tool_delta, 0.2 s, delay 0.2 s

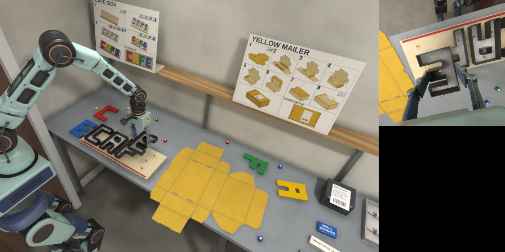R -197 871 867, 0 100 0, -86 0 51, 77. Base. Camera 1760, 3 66 75, 100 -5 0

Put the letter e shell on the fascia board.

R543452527500501502489 B500500500
